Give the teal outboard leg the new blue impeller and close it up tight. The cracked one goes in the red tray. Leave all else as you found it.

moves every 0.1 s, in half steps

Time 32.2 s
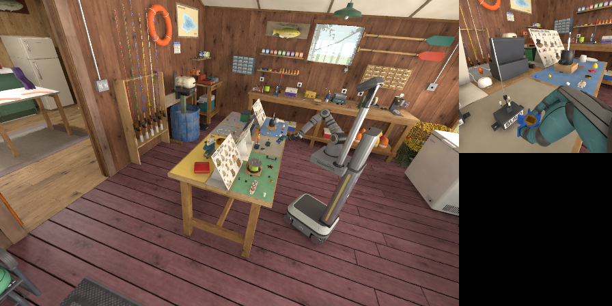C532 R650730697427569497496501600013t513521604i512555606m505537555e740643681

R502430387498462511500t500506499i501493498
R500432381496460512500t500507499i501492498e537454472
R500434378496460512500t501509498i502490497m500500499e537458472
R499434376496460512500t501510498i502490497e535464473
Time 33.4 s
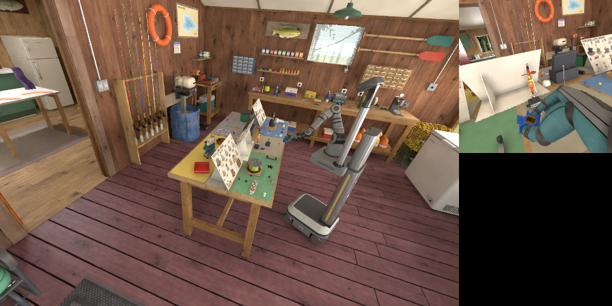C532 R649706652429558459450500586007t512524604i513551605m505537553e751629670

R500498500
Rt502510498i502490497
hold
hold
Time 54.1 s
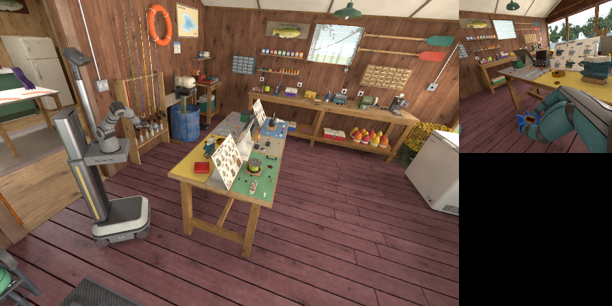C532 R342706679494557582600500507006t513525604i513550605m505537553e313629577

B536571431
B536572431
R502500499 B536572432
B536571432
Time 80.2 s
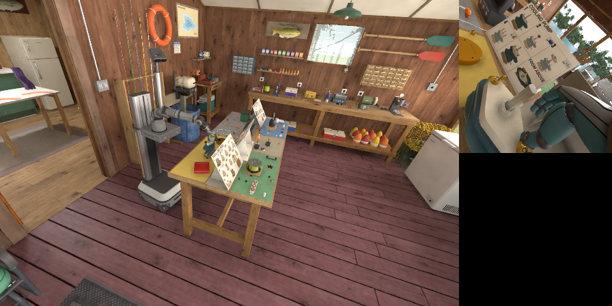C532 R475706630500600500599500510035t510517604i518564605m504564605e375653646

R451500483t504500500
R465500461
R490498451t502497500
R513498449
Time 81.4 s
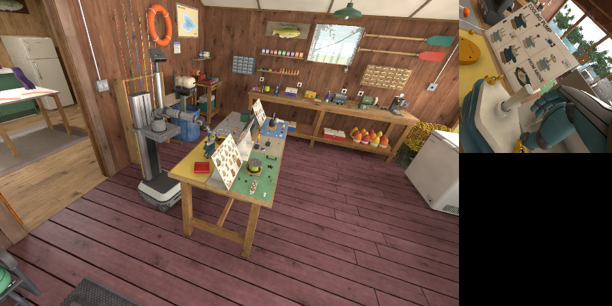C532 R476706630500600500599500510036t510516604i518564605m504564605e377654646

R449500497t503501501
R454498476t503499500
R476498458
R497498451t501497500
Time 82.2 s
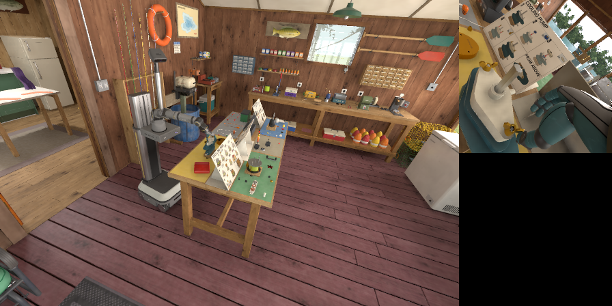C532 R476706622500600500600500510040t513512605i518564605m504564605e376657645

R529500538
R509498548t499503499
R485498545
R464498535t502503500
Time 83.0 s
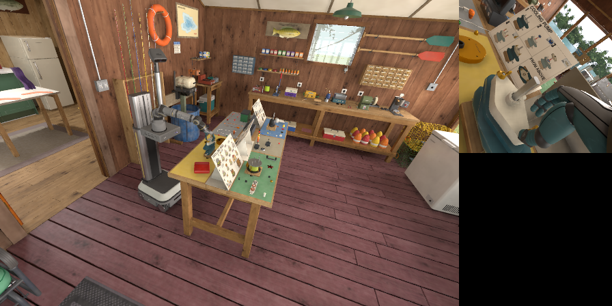C532 R471705628500600500599500510035t514517605i518564605m504564605e370650644

R509498450t500498500
R530498459t499497500
R545500481t498498500
R549500505t497500500
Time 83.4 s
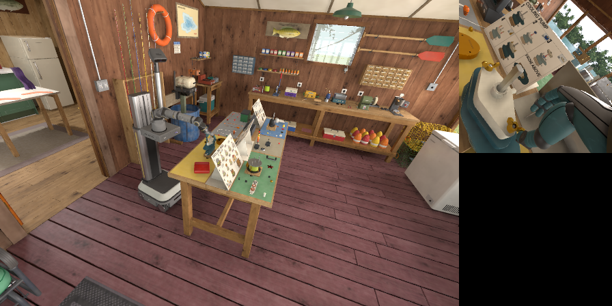C532 R475705622500600500599500510039t514512605i518564605m504564605e375656644

R539500529
R524500544
R500498549e479476498
R476498543t501503499
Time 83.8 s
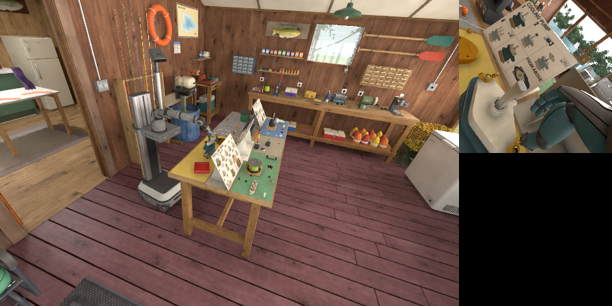C532 R478705628500600500600500510038t510513605i518564605m504564605e379656647

R457498525
R447498505
R456498479t502499500
R471498462
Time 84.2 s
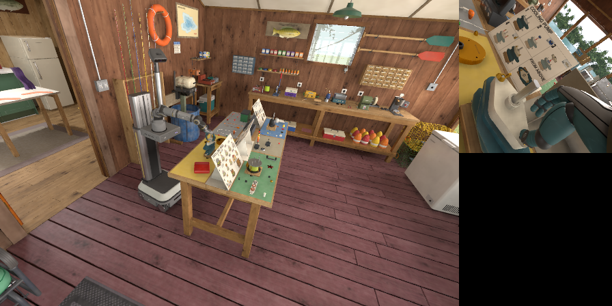C532 R471705629500600500600500510035t513517604i518564605m504564605e371651644

R494500456t501497501
R510500462t500498501
R516500474
R517500486
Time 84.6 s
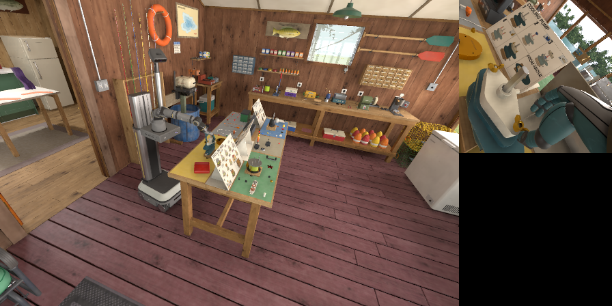C532 R472705623500600500599500510037t513514605i518564605m504564605e372654643

hold
hold
hold
hold
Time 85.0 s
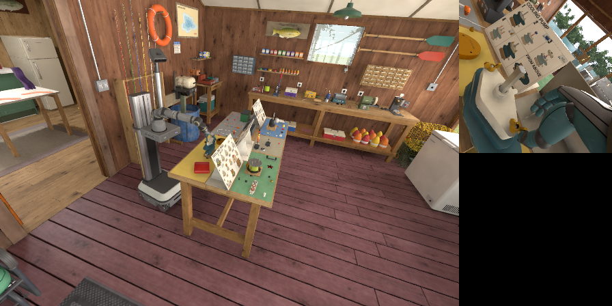C532 R473705623500600500599500510037t513514605i518564605m504564605e374655644

R494500502500494500500t500503500i500497500m500498500
R489500505500488500500i500498500m500499500
R481504511500480500500t500507499i500496500m500498500
R474506515500472500500t500505500i500496500m500496500
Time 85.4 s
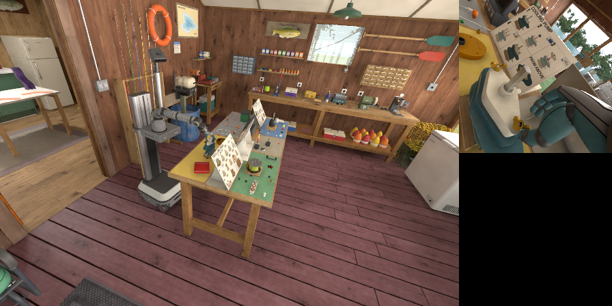C532 R472706624500600500599500517031t513519604i518561605m504563605e373655643

R474506515500472500500t500505500i500495500m500495500
R478504513500476500500
R485502510m500499500
R492500506500492500500t500506499i500496499m500498500
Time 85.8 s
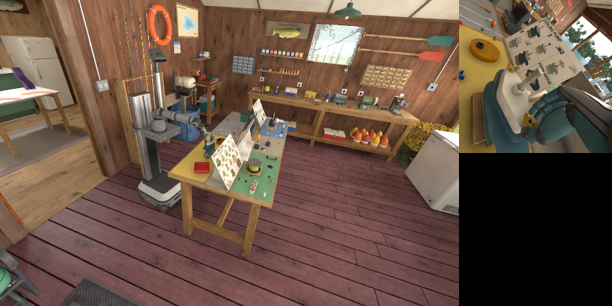C532 R468706626500600500596500528023t513522605i518557605m504558605e370656641

R497500502t500501500i500499500m499500500
Rt500505499i500497500m500498500
Rt500502500i500497500m500496500
Rt500503500i500496500
Rt500503500i500496500m500495500
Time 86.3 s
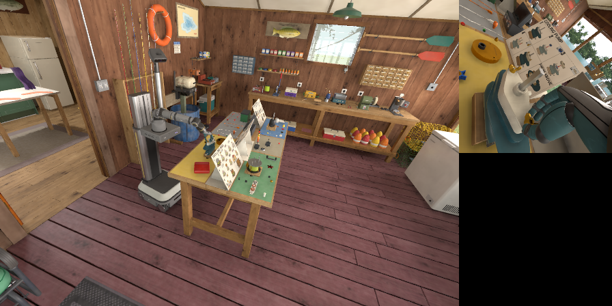C532 R468706626500600500596500529015t513526604i518553605m503555605e370656641

Ri500496500m500495500
Rt499503500i500496500m500495500
Rt499498500i500496500m500495500
Ri500499500m500495500
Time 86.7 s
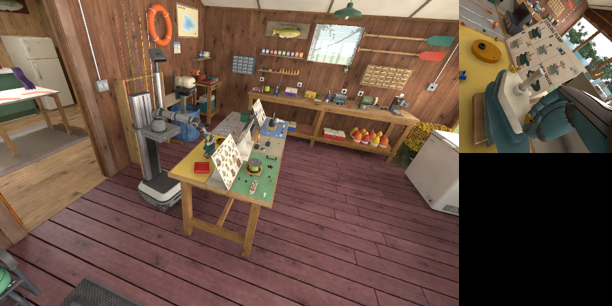C532 R468706626500600500596500529009t513528604i518549605m503549605e370656641

Ri500501500m500495500
Rm500495500
Rt500501500i500499500m500500499
Rt501506499i500496499m500499499
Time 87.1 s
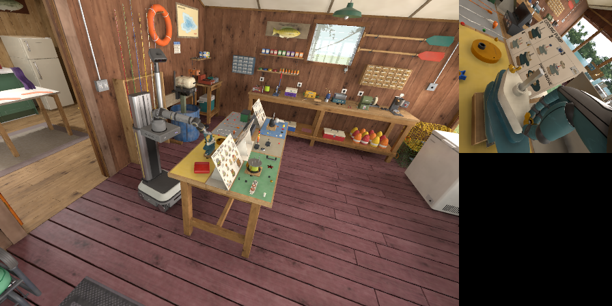C532 R468706626500600500596500529009t512526604i518549605m503545605e370656641

Rt501505499m500500499
hold
hold
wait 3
R498500501
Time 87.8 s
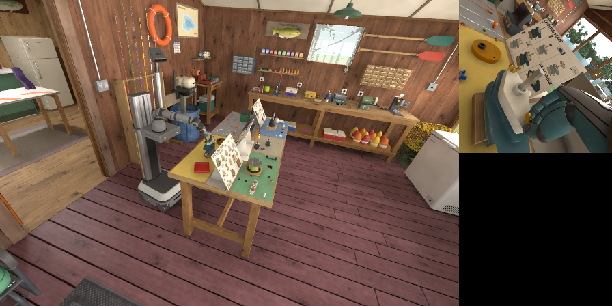C532 R468706626500600500596500529007t513528604i518548605m503546605e370656641

hold
Ri500496499m500498499
Rt501504499
Rt501505499
Ri499495498
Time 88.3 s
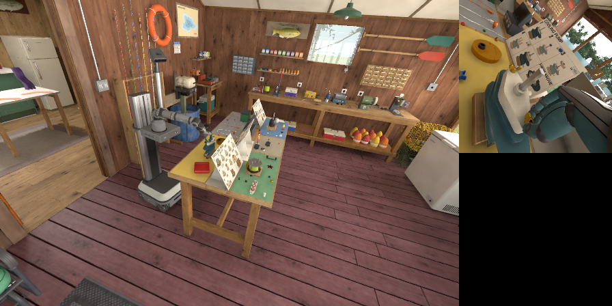C532 R468707626500600500596500529007t512528604i518548605m503545605e370656641

Rt501506498
Rt501507498i499494498m501498499
R498498501m501497499
R498494501
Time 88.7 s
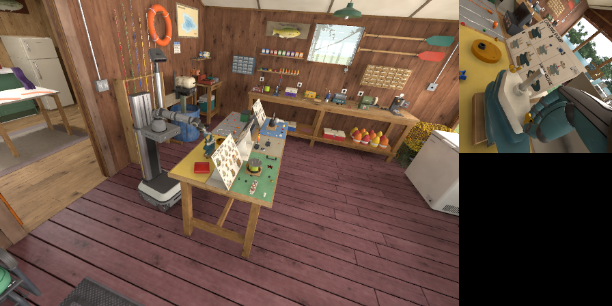C532 R468707626500600500596500529006t512528604i518548605m504546605e370656641

R498490501
R498484501
R497476502
R492468503
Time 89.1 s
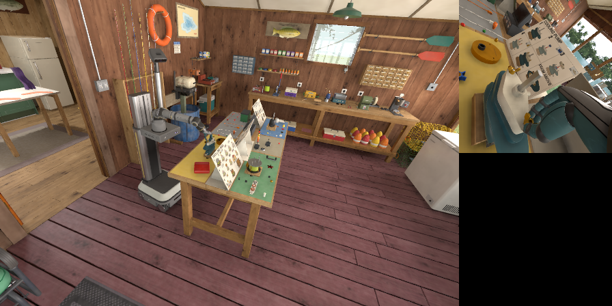C532 R468705626500600500596500529006t512528604i518548605m504545605e370655641

R481464508500502500500
R467466516500504500500
R446474528500508500500
R428486540500508500500e416442498
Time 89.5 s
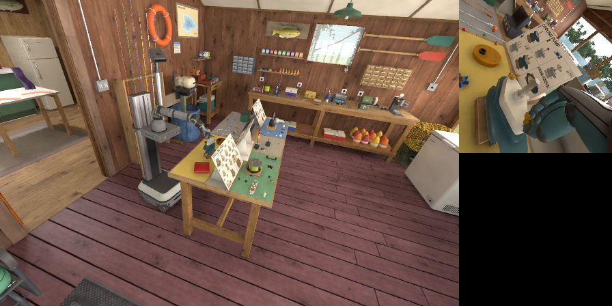C532 R464700628500600499596500527006t512528604i518548605m504545605e365650641

R421512548500512500500e412446500
R425540550501512502500e422456503
R439572545501512502500e446470506
R454598539503512501500
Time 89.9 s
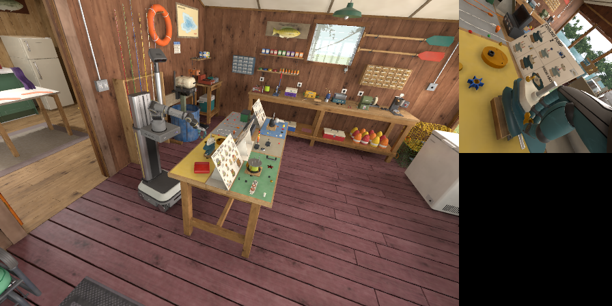C532 R453704636500600499598500521006t512528604i518548605m504545605e352642642

R467616530503514501500
R476628524502514499500
R480630521500512500500
R484630519500510500500
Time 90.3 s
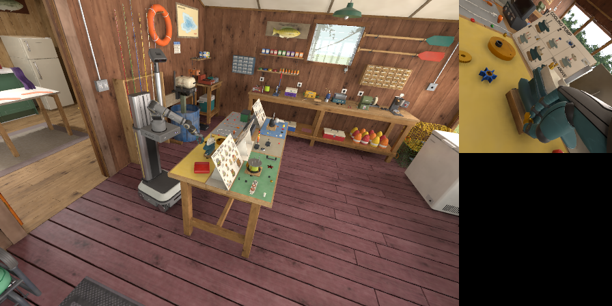C532 R448723640500600500599500514006t512528604i518548605m504545605e352642642

R488622514500508500500
R490612510500506500500
R493596505
R497578502
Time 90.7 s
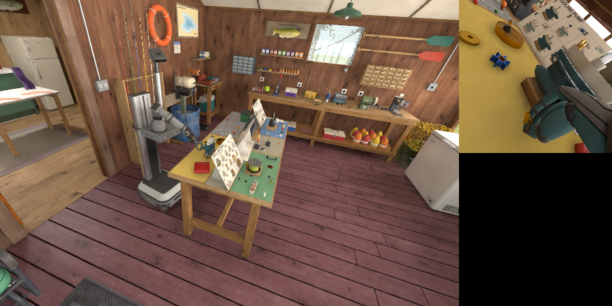C532 R447741642500600500599500510006t512528604i518548605m504545605e359646641

R498556501
R500536500
R500520500
R499512498
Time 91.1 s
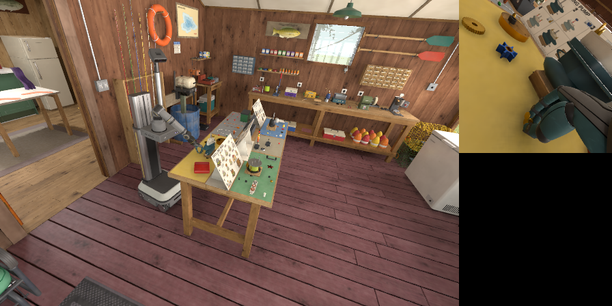C532 R446748642500600500599500510006t512528604i518548605m504545605e362649640

hold
Rt501505499i500496499m500498499
Rt500502500i500499500m500499500
Rt500499500i500501500m500501500
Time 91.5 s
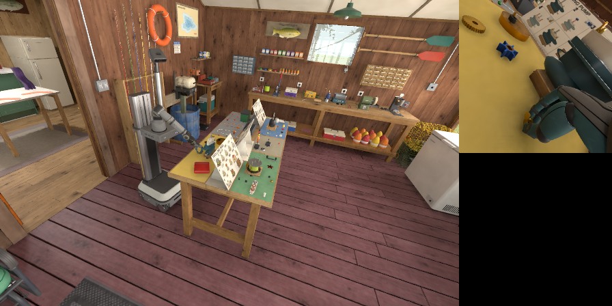C532 R446749642500600500599500510007t512527604i518548605m504545605e362650640

R500502500t500499500i500502500m500502500
Rt500498500i500503500m500503500
Rt500497500i500503500m500503500
Rt500493500i500508500m500507500
Rt500490500i500511500m500510500
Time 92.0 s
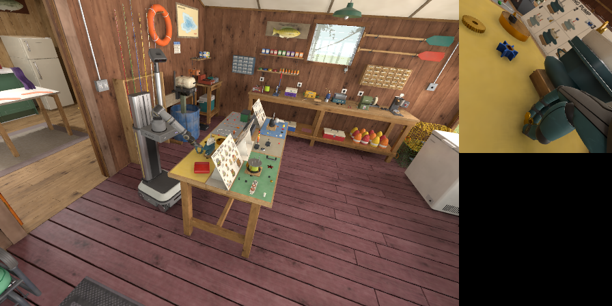C532 R446749642500600500599500510012t512525604i518550605m504549605e362650640

Rt501489500i500512500
Rt501491500i500509500
Rt501494500i500506500
Rt500501500i500502500
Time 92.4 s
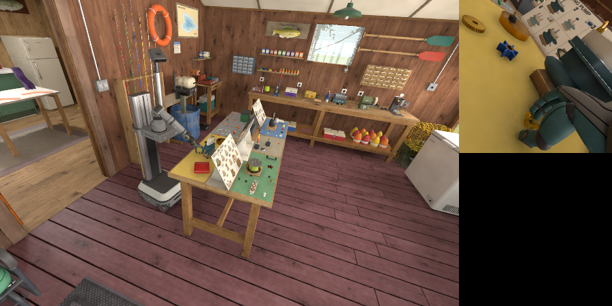C532 R446749642500600500599500510031t513515604i518561605m504557605e362650640

Rt500505500
Rt500510500i500496500m500499500
Rt500511499i500495500m500498500
hold
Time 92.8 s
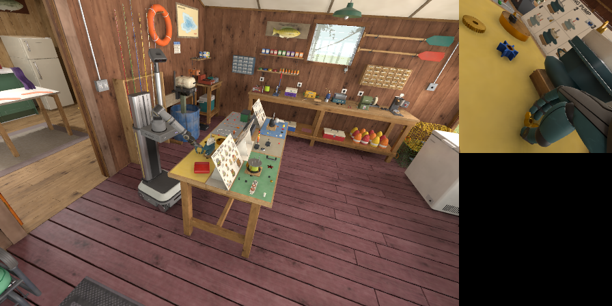C532 R446749642500600500599500510022t513523604i518558605m504556605e362650640

Rt500507499i500497500
R500500500i500497499
R500492500t500495501i500501500m500503500
R500482500t500493501i500502501
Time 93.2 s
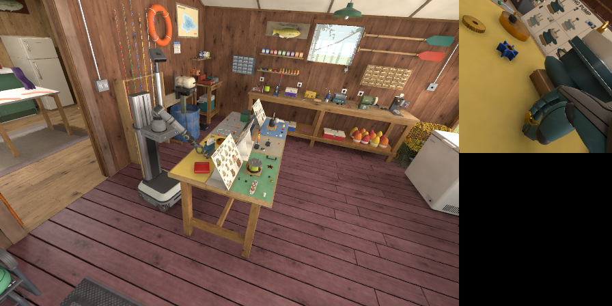C532 R446749642500600500599500510019t513525604i518557604m504556605e362650640

R498460501m499503500
R497442502t500495501i500503501m500503501
R497420509i500501500
R496404519t500497500i500502500m500503500
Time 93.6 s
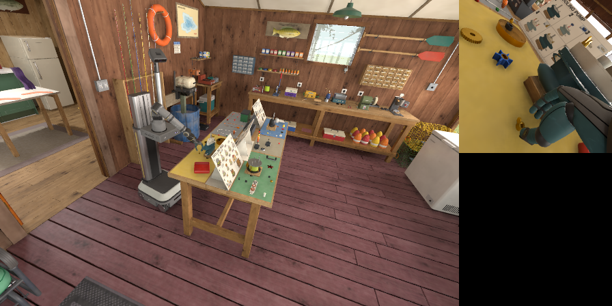C532 R446740643500600500599500510028t513519605i518560606m504560606e359645642

R503390529
R511386541
R528384551t500498500i500502500m500501500
R543386558t500497500i500503500m500502500e501456540
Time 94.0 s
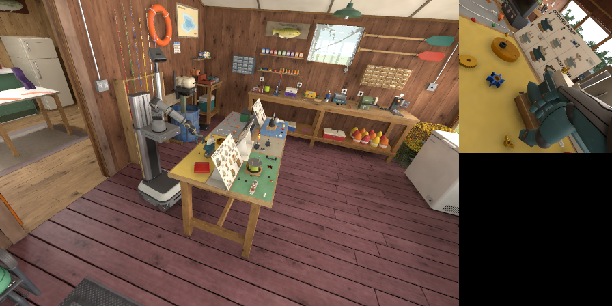C532 R448722649500600500599500510032t513517604i518561606m503562605e355636647

R554386560e513466540
R563390559m500502500
R570400549
R581414539
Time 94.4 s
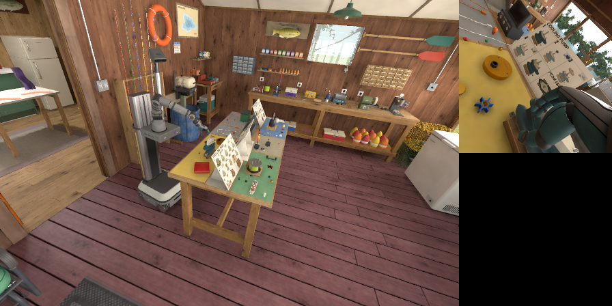C532 R458706658500600500599500510036t513515604i518564606m503564605e358631654

R595440521
R606462505
R608486491
R600502482
